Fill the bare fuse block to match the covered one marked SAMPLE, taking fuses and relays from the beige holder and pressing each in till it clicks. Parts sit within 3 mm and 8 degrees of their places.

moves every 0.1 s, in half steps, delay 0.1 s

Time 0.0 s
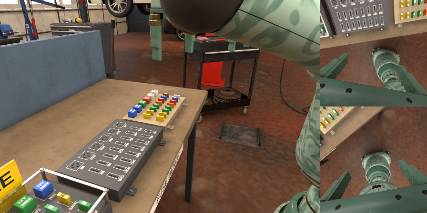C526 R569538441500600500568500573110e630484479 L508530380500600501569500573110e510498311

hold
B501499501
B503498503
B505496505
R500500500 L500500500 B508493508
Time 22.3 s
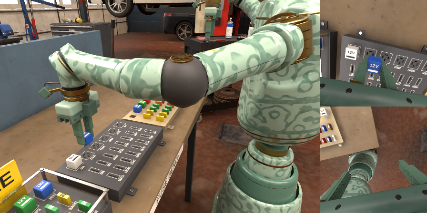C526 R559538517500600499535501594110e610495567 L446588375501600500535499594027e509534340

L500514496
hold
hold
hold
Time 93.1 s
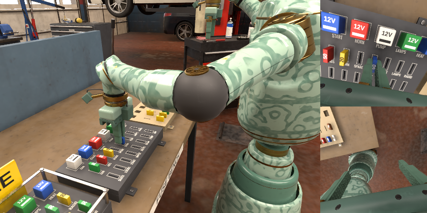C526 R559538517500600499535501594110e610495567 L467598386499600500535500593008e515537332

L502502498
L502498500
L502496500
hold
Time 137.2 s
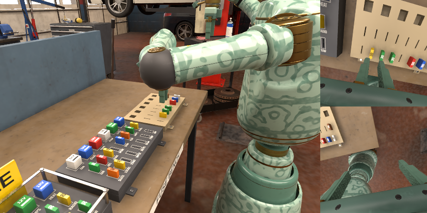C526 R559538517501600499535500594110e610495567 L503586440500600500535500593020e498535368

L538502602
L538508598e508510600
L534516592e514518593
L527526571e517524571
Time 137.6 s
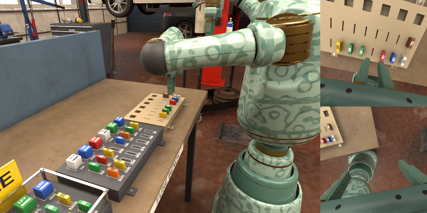C526 R559538517501600499535500594110e610495567 L510586460500600500536500593020e498534391

L518536549
L509536524
L504530506
L500516498
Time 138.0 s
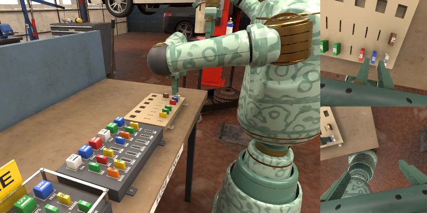C526 R559538517500600499535501594110e610495567 L516593474500600500536500593020e501539403

L498506498
hold
hold
L500506498
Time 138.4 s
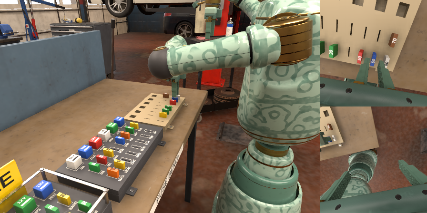C526 R559538517500600499535501594110e610495567 L515596474500600501536499593020e502541402

L500514498500500502500
L500522498
L502524500
L500520500
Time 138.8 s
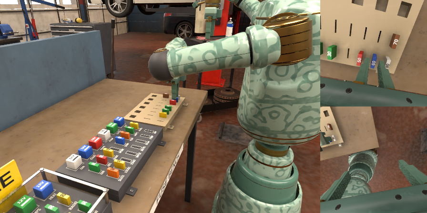C526 R559538517500600499535501594110e610495567 L515598474500600500535500593020e502543402

L500512500
L500506498
hold
hold
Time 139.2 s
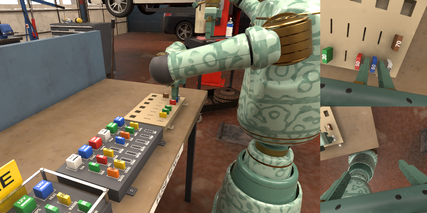C526 R559538517500600499535501594110e610495567 L515602474500600500536500593020e503545402

L502500500500500500480
hold
hold
L500498500
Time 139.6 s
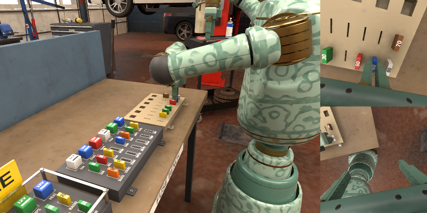C526 R559538517500600499535501594110e610495567 L515602474500600500536500593008e503545402

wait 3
L500484500
L500464498
L500446496
L496434490e488460493
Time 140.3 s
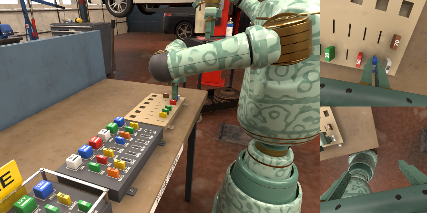C526 R559538517501600499535501594110e610495567 L515600474499600501535500593008e502543402

L489438472
L482452449
L473472425
L466486406
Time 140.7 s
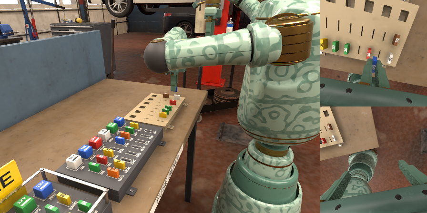C526 R559538517500600499535501594110e610495567 L513586468499600501536499593008e499534396

L464494398e496502398
L464500398
L464502398
L462502398
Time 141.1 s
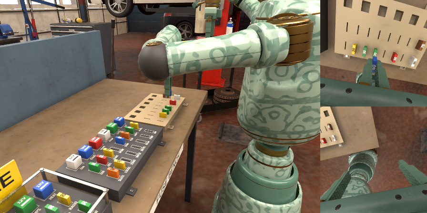C526 R559538517500600499535501594110e610495567 L505584447499600501536499593008e497534375

L462500398
L462500398e532504405
L464500398
L464502398
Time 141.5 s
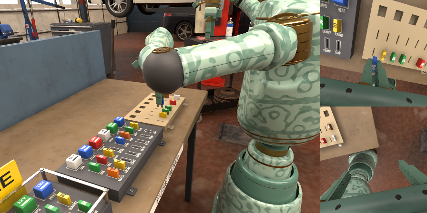C526 R559538517500600499535501594110e610495567 L497584426499600501536499593008e503534353

L464500400
L462500400
L462500400
L464500400
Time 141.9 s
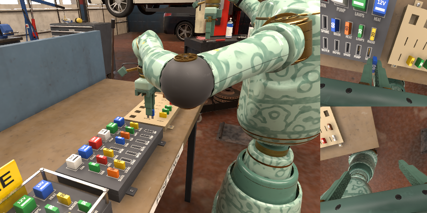C526 R559538517500600499535501594110e610495567 L489584405499600501536499593008e512533335

L464500398
L464500400
L464504404
L468510413
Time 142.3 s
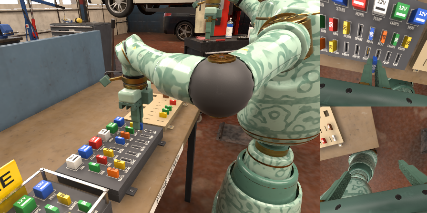C526 R559538517500600499535501594110e610495567 L481584383499600501536499593008e523530323

L475522431500500500500
L482532451
L491532472
L497526488
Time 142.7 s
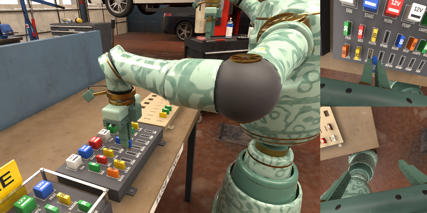C526 R559538517500600499535501594110e610495567 L475589368500600501536499593008e528530319

L500514498
hold
hold
hold
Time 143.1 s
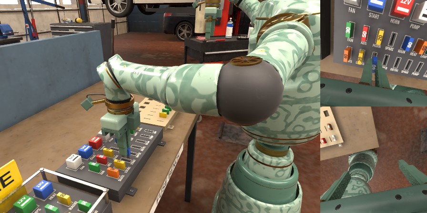C526 R559538517500600499535501594110e610495567 L474592366499600501536499593008e529530318

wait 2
L500506500
L500512500
L502518500
L502520500
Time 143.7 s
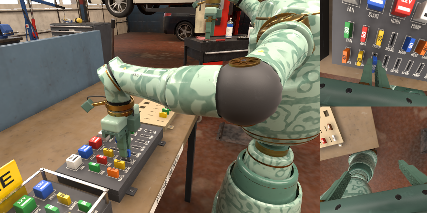C526 R559538517500600499535501594110e610495567 L474594367500600501536499593008e529531319

L500520500
L502524500
L502522500
L502520500
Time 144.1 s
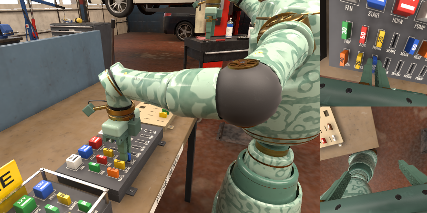C526 R559538517500600499535501594110e610495567 L474597367499600501536500593008e528532319

L502508500500500498500
L502502500
L502498500
L502496500
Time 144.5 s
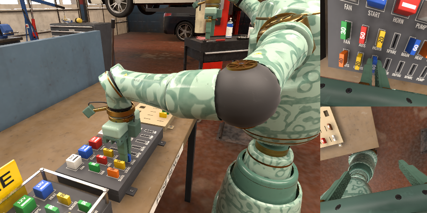C526 R559539517500600499535501594110e610495567 L474598367499600501536500593008e528532319

hold
hold
L502498500500500500510
L502500500500500500512
hold
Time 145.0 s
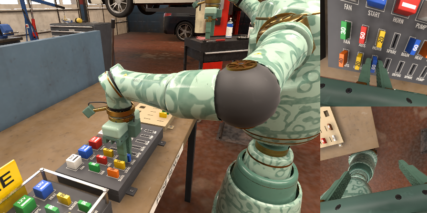C526 R559538517500600499535501594110e610495567 L474598367499600501536500593020e529532319

L500496500
L500482500
L500468500
L504456506
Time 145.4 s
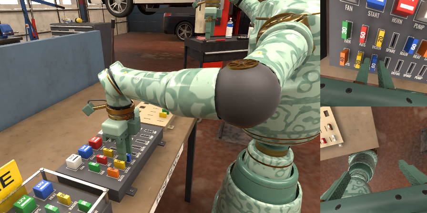C526 R559538517501600499535501594110e610495567 L474595367499600501536499593020e529531319

L507452516
L514460541
L523474567
L532488585
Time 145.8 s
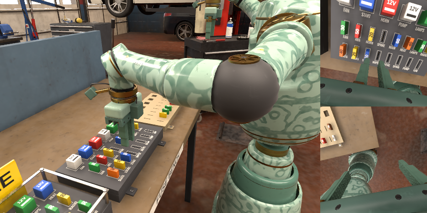C526 R559538517500600499535501594110e610495567 L477587373499600501536500593020e528530319

L538496596
L540500600
L538500602
L538500602
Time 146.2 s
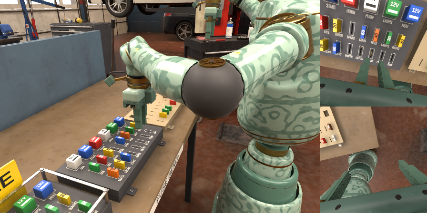C526 R559538517501600499535500594110e610495567 L484586393499600500536500593020e519533327

L538500600
L538498600
L540500600
L540500600
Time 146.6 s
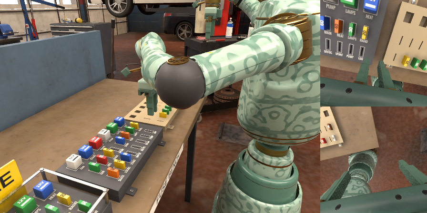C526 R559538517501600499535500594110e610495567 L493586415499600500536500593020e508535342

L538502600
L536508594
L532516585
L525528565
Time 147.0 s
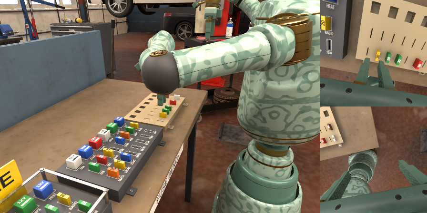C526 R559538517501600499535500594110e610495567 L501587436500600500536500593020e500536361

L518536543500500500500
L509536520
L504528506
L500516500
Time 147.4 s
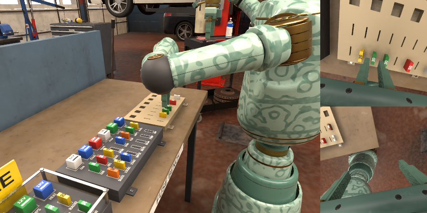C526 R559538517500600499535501594110e610495567 L504594444500600500535501594020e499540372

hold
hold
hold
L502506498
L502514498
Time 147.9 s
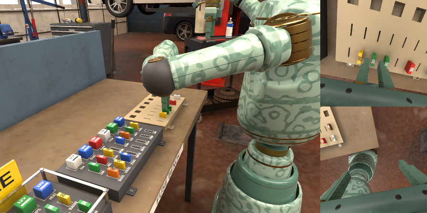C526 R559538517500600499535501594110e610495567 L504596444500600500536500593020e499542372

L502520498
L500522500
L500518500
L502514500
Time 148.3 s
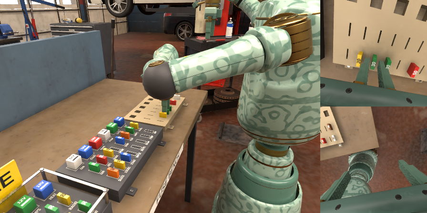C526 R559538517500600499535501594110e610495567 L504600444500600500535500594020e500544371

hold
hold
hold
L500498498502500500480
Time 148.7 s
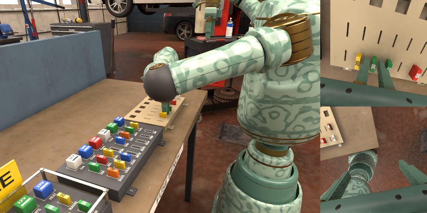C526 R559538517500600499535501594110e610495567 L504602444500600500536500593020e500545371

hold
L500500500500500500500
hold
hold
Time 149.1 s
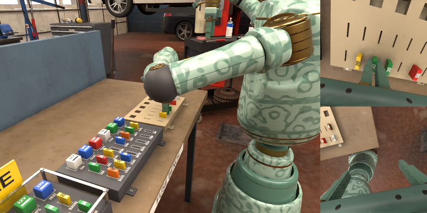C526 R559538517500600499535501594110e610495567 L504602444500600501536499593008e500546371

hold
L502482498
L500462498e496482500
L498442496
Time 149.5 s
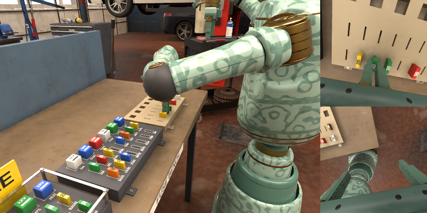C526 R559538517501600499535501594110e610495567 L504599444500600501535500593008e500545371

L497434486
L486440463
L479454439
L470472417
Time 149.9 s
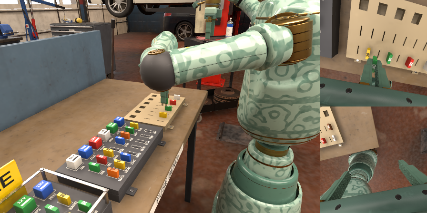C526 R559539517500600499535501594110e610495567 L502587438499600501536499593008e499537367

L464488402
L462498396e538502406
L463500394
L462500394
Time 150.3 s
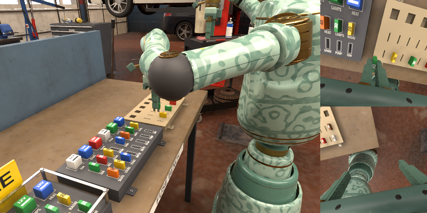C526 R559539517500600499535501594110e610495567 L494584418500600501536499593008e505534348

L460500394
L462500394
L462500396
L462504398
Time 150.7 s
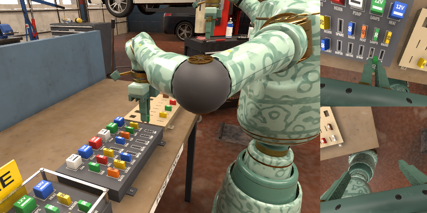C526 R559538517500600499535501594110e610495567 L486584398500600501536499593008e516532331

L464508404
L473520423
L480532445
L489534470
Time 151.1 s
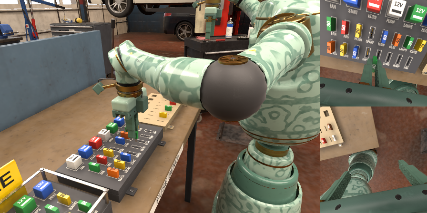C526 R559538517500600499535501594110e610495567 L478588377500600501536499593008e525531322

L497528486
L500516496
hold
hold
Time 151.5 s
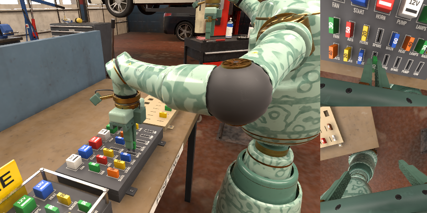C526 R559538517500600499535501594110e610495567 L477593374500600500536500593008e527532320

hold
L500504500
L500510500
L500516500
L502520500
L502522500
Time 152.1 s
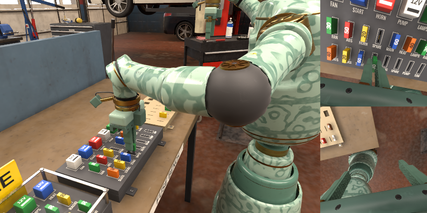C526 R559538517500600499535501594110e610495567 L477594374499600500536500593008e526532321

L502524500
L502522500
L502520500
L500508500
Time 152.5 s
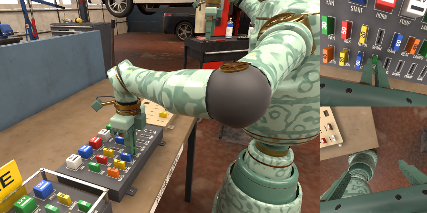C526 R559538517500600499535501594110e610495567 L477598374499600500536500593008e526533321

L500504500
L500500500
L500496500
hold
